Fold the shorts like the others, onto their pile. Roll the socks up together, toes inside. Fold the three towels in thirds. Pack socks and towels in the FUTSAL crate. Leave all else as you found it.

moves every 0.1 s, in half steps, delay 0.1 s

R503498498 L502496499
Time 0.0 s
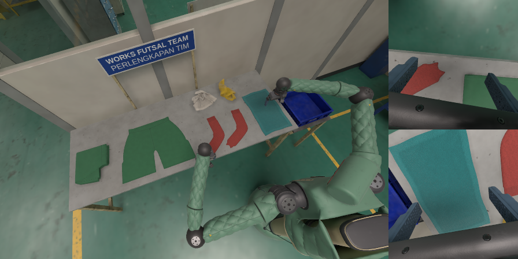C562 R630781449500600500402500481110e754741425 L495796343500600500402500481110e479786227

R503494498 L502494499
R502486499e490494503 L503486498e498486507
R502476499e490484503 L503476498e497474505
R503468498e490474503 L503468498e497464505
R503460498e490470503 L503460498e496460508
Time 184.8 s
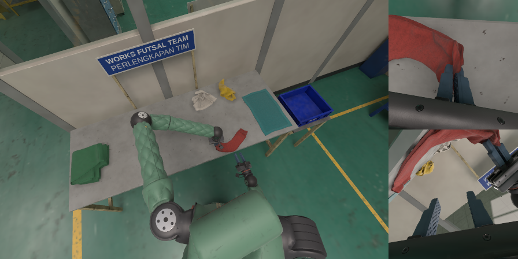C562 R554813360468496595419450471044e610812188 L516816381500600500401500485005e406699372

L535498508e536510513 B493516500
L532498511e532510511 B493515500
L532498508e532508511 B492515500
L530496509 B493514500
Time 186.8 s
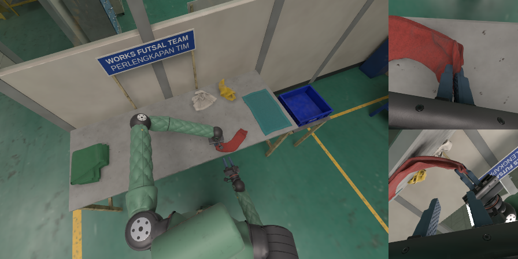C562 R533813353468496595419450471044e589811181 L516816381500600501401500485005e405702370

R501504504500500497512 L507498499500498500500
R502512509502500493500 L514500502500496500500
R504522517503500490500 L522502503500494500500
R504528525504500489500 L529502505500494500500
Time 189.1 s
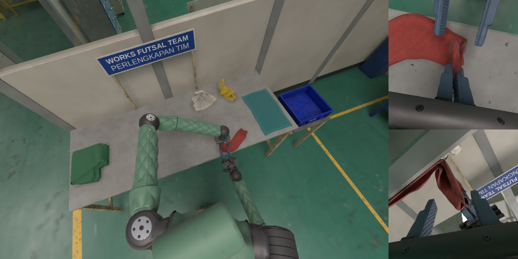C562 R532823373468497595413462469056e588817201 L528818384500600500404500472005e416706372

R495498504
R493498511 L499498496
R491498520
R489496524
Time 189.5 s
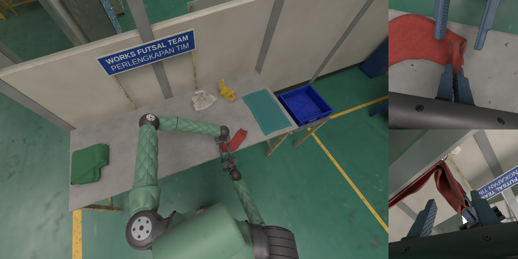C562 R530824375468497595413462469056e587818203 L528819383500600500404500472005e416706372

R488496527
R488498527 L500498497
R488498527
R487496526
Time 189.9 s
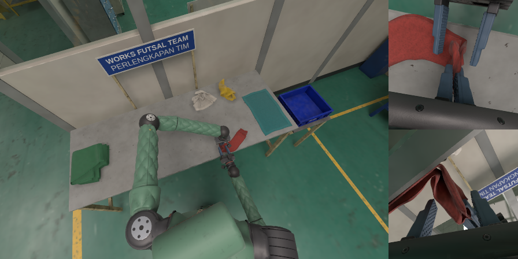C562 R528824382468497595413462469056e584819209 L528819383500600500404500472005e416706372

R489496522499500498500 L499496496
R493498513
R498496507
R498496501
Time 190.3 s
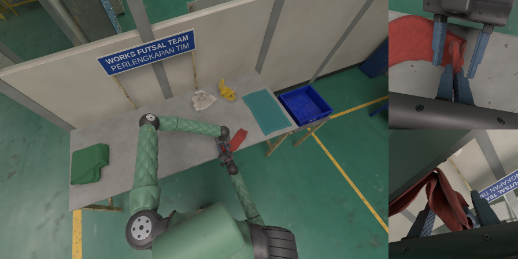C562 R527824385468497595412463470056e582820212 L528819383500600500404500472005e416706372

hold
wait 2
R499498498502500499460
R499498498502500499460
R500498497500500500460
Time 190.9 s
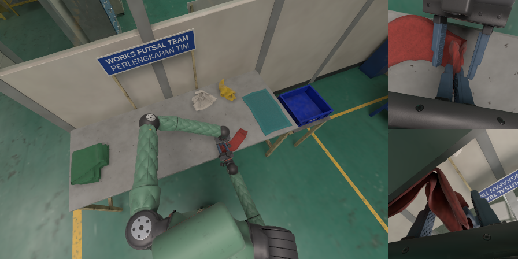C562 R527823385468497595412463469039e582820213 L528819383500600500404500472005e416706372

R500498497500500500460
hold
R499496498
hold
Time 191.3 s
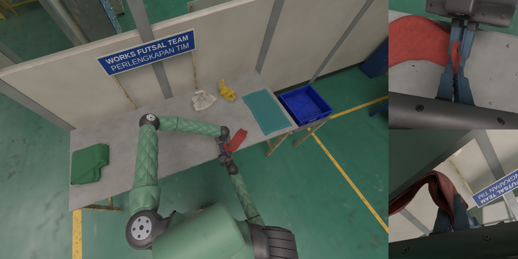C562 R526823385468497595412463469004e582820212 L528819383501600500404501472005e416706372

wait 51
L499496498500500500500
hold
hold
hold
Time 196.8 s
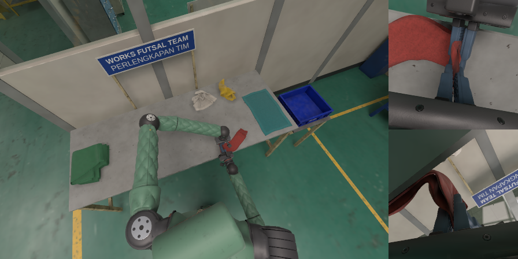C562 R526823385468497595412463469004e582820213 L529819383501600501404501472005e416706372

L498498497500500500540
L498498497500500500540
L496496495498500501540
L498496497498500501540
hold
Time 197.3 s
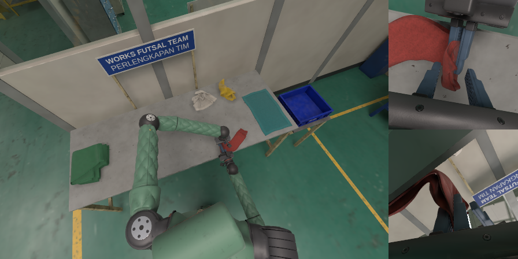C562 R527823385468497595412463469004e582820213 L528819383501600500404501471045e416706372

hold
hold
hold
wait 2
L499490498
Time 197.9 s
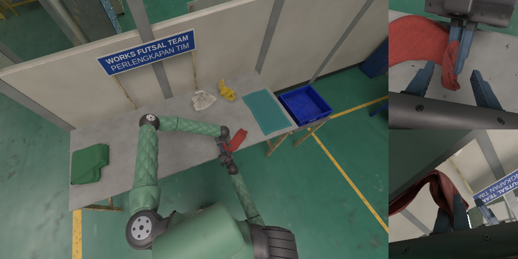C562 R527823385468497595412463469004e582820213 L528819383501600500404501471059e416706372

L496476498501500502500
L497458500500496503500
L500444503500492503500
L512442511498488501500e511476504
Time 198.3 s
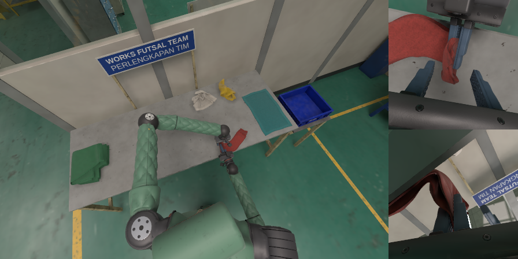C562 R527823385468497595412463469004e582820213 L528811384499600500405499469059e415703372

L533466522500480500500e536488507
L555490533500476500500
L564498538500478500500
L565496540500480500500
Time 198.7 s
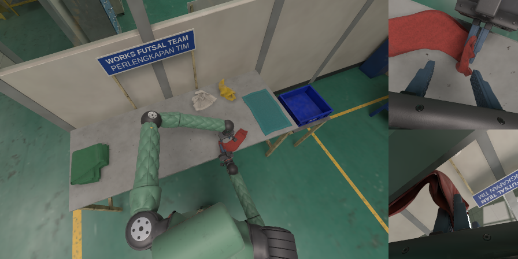C562 R527824385468497595412463469004e582820213 L538807390499600499411499455059e424702374

L566498537500482500500
L564498536500482500500e574518500
L566496537502482499500
L564498538502480499500
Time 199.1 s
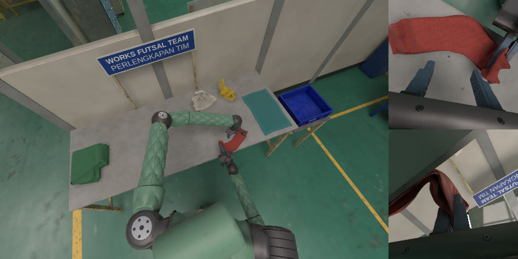C562 R527823385468497595412463469004e582820212 L552807399499600499418499443059e438704374

L560510537498480501500
L559520535498480504500
L556532532498482504500
L551538531497482502500e589542480
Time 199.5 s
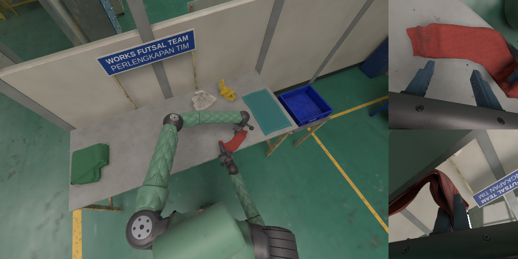C562 R527824385468497595412463469004e582820213 L565812407497600497427495432059e454711371

L545546528497482502500
L542550528500484503500
L539554523500484503500
L535552521500486503500
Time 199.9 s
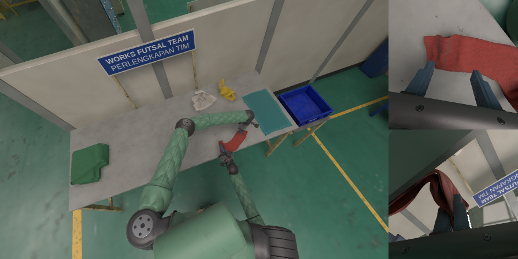C562 R527823385468497595412463469004e582820212 L575823413495600494436492423059e471720366

L527540514498490501500
L516526508500494500500
L505512503
hold
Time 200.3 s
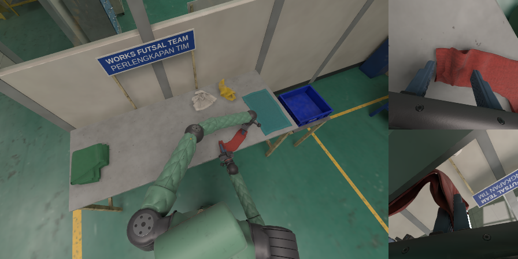C562 R527823385468497595412463469004e582820212 L580830415495600492441491420059e480726362

hold
hold
L492520499502490499509
L484538500503480498500e513528487
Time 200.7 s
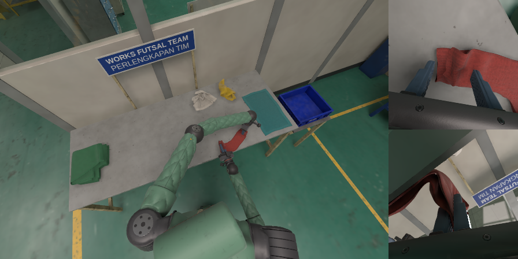C562 R527823385468497595412463469004e582820212 L579832416495600493443491418059e480727361

L486530498
hold
hold
hold
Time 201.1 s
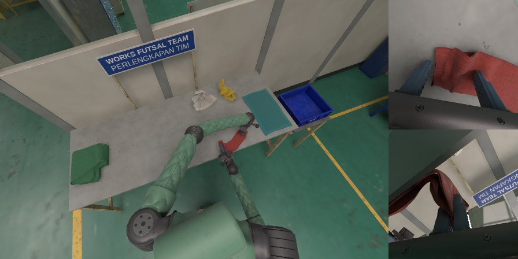C562 R527823385468497595412463469004e582820212 L578836416496600493448493415068e479729361

hold
L498496497500498500500
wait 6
L496494498
hold
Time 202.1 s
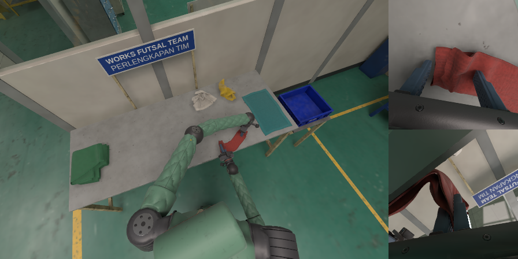C562 R527823385468497595412463469004e582820213 L578836416496600493448492415068e479729361

hold
hold
L500500497
L500510497501502502500
L499512498
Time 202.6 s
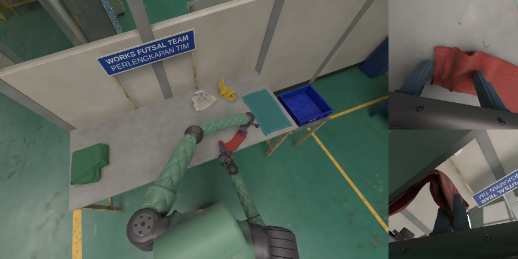C562 R527823385468497595412463469004e582820212 L578836416496600493448492415068e480730360

L498506497
L498502497
hold
L498500497
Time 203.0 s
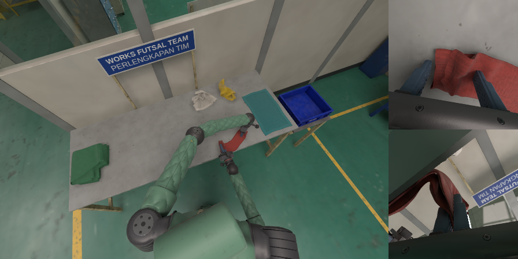C562 R527823385468497595412463469004e582820213 L578838416496600494448493415068e480730360

L498500497500500500500
hold
hold
L493500491497500502468
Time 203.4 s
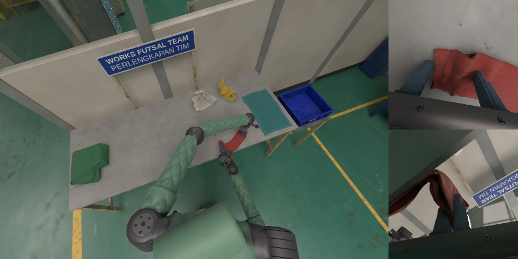C562 R527823385468497595412463469004e582820213 L578838416496600494448493415068e480730360

L488500482493500503500
L485500478493500503500
L489500483
hold
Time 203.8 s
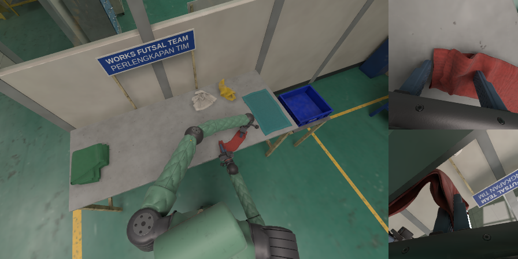C562 R527824385468497595412463469004e582820213 L576838413495600492448490415059e478730361

L497498493497500502500
hold
hold
hold
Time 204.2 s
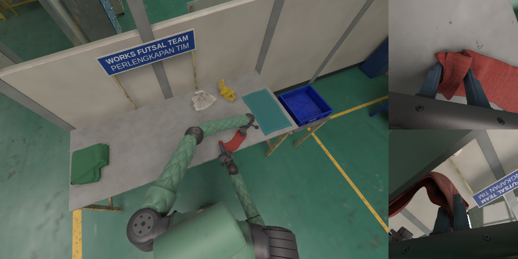C562 R527823385468497595412463469004e582820213 L576838413494599490448488416036e479730360

hold
L495498494498500501490
L489498486495500504490
L488498484493500503490
L491498489496500501490
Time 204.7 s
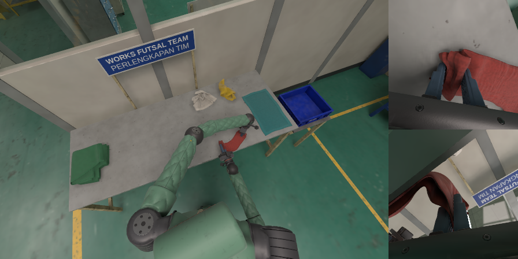C562 R527823385468497595412463469004e582820213 L575838411492599487448485416027e479731360

L495498494498500501490
L498498497500500500490
L499496498500500500492
L499498498500500500491
